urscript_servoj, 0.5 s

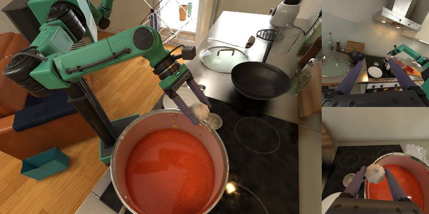R joints 104 108 -91 100 -126 69 49, 404 -603 237, 43 -59 -68, -82 -58 -1, 56. L joints 13 39 22 141 -80 70 9, 333 67 427, 47 -87 -13, -80 -48 37, 80. Torso joints 873. Camera 248 -823 575, 13 63 -77, 96 -28 -7
servoj([1.8098, 1.8918, -1.5920, 1.7469, -2.2019, 1.2095, 0.8556]) # right
rq_move(76) # right
servoj([0.2283, 0.6742, 0.3898, 2.4593, -1.3946, 1.2280, 0.1536]) # left
rq_move(0) # left
set_torso([0.873])

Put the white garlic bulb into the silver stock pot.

servoj([1.8124, 2.0278, -1.6468, 1.5510, -2.0864, 1.1452, 0.6651]) # right
rq_move(93) # right
servoj([0.2208, 0.6702, 0.3896, 2.4593, -1.3977, 1.2280, 0.1468]) # left
set_torso([0.874])
